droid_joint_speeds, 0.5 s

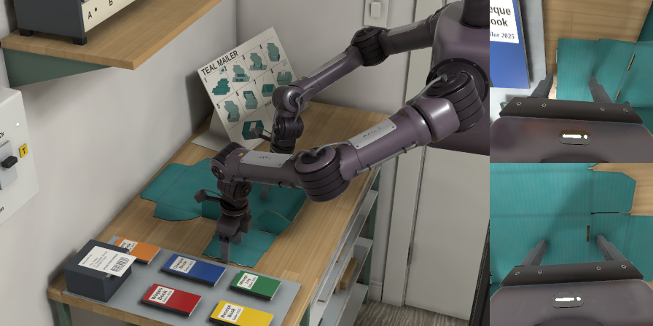R joints 63 22 -90 72 -61 -30 133, 546 -90 17, 24 -1 -97, -3 -100 0, 100. L joints 63 36 -83 66 -66 -14 110, 553 223 24, 8 -7 -99, -9 -99 6, 70. Torso joints 850. Base. Camera 47 1624 1199, 27 -81 -53, -95 -31 -1

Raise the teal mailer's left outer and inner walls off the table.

[0.00, 0.00, 0.00, -0.01, 0.00, 0.00, 0.00, 0.09, -0.03, -0.07, -0.01, -0.07, 0.04, -0.02, -0.01, 0.36, 0.000, 0.000, 0.000, 0.002]
